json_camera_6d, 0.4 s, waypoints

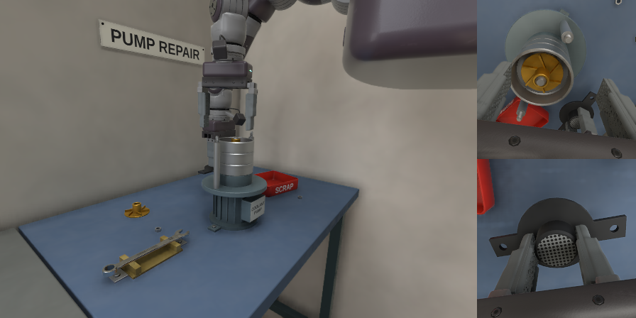R -59 7 738, -3 97 23, -61 16 -78, 42. L -26 -78 533, -3 97 22, -95 -10 29, 94. Base. Camera 276, 3 -97 -23
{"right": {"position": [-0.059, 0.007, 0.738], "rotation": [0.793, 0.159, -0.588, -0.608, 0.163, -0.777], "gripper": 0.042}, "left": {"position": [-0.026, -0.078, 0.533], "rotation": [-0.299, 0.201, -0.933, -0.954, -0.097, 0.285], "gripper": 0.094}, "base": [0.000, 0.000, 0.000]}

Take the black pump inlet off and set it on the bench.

{"right": {"position": [-0.064, 0.070, 0.763], "rotation": [0.793, 0.172, -0.585, -0.609, 0.164, -0.776], "gripper": 0.029}, "left": {"position": [-0.004, -0.072, 0.544], "rotation": [-0.370, 0.200, -0.907, -0.929, -0.102, 0.356], "gripper": 0.094}, "base": [0.000, 0.000, 0.000]}
